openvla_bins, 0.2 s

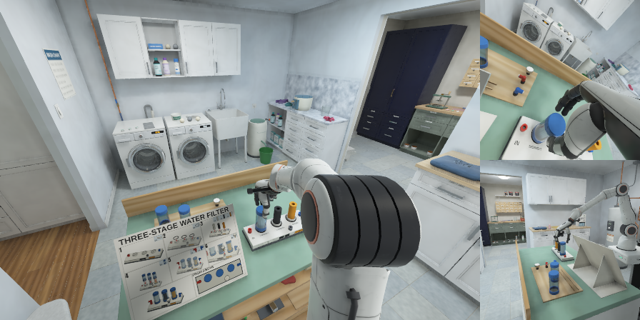R 104 225 872, 0 88 48, -17 -47 86, 63, tips 21 24 177, 33 108 178, 9 108 178, -14 57 94, -30 55 84. Base. Camera 1644, 0 -88 -48

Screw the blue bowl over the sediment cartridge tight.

128 128 128 128 106 116 118 128 128 128 128 128 128 128 128 128 128 128 128 128 128 128 128 128 128
